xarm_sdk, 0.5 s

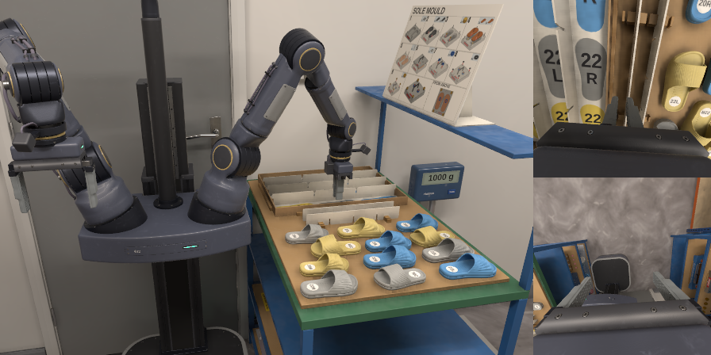R 411 -170 306, 0 0 -100, 0 -100 0, 110. L -2 533 88, 0 1 -100, 100 1 0, 14. Base. Camera 1205 80 642, -92 17 -36, 18 98 0
right.set_servo_cartesian([411.5, -170.1, 306.3, 179.9, 0.1, 0.0])
right.set_gripper_position(850)
left.set_servo_cartesian([-2.4, 533.4, 88.1, -179.7, -0.3, 90.8])
left.set_gripper_position(110)
base.move(0.0, 0.0, 0.0)

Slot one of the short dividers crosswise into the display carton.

right.set_servo_cartesian([411.5, -169.7, 306.3, 180.0, 0.1, 0.0])
left.set_servo_cartesian([11.7, 530.1, 79.9, -179.9, -0.2, 90.7])
